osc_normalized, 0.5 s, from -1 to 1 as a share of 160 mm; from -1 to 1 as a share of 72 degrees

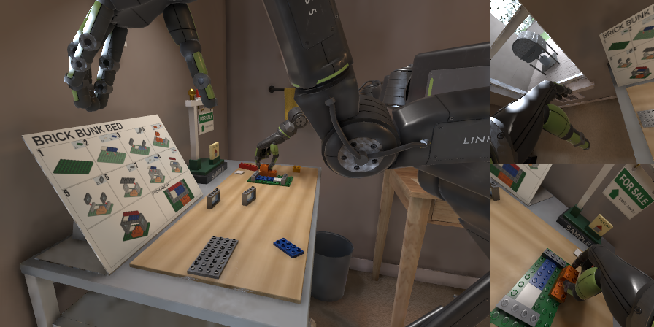R 337 -560 53, 6 2 -100, 94 -33 5, 13, tips 16 28 123, 14 68 125, 7 45 63, -10 43 56, -22 42 51. L 579 137 338, 0 0 -100, -100 0 0, 96, tips 15 12 123, 21 -106 124, 4 -106 125, -13 -107 122, -28 -104 102. Base. Camera 510 443 348, -9 -96 -27, -100 9 0

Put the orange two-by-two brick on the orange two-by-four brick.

[0.037, -0.003, 0.088, 0.002, -0.006, 0.001, 1.00, 0.000, 0.000, 0.000, 0.000, 0.000, 0.000, 0.000, 0.000, 0.000, 0.000, 0.000, 0.000, 0.000, 0.000, 0.000, 0.007, -0.006, -0.004, 0.000, 0.000, 0.000, -1.00, 0.000, 0.000, 0.000, 0.000, 0.000, 0.000, 0.000, 0.000, 0.000, 0.000, 0.000, 0.000, 0.000, 0.000, 0.000, 0.000, 0.000, 0.000]
